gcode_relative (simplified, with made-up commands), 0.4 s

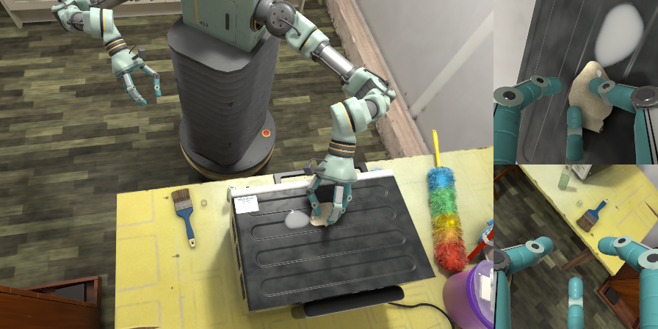R 440 -39 264, 29 71 -64, 91 -42 -5, 55, tips 0 -36 147, 31 18 147, -31 18 147. L 529 592 332, 70 28 -66, 4 -93 -36, 33, tips 0 24 146, 22 -13 147, -20 -13 146. Camera 868 501 1068, -43 -18 -89, -49 87 6

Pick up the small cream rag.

T1 G91 G1 X0.3 Y-0.3 Z-0.1 A0.0 B0.0 C0.0 S55.8
T2 G91 G1 X38.7 Y-39.1 Z0.9 A0.0 B0.0 C0.0 S36.4
T2 M100 (thumb) 0.0 1.0 0.5
T2 M100 (middle) -1.3 0.3 1.1
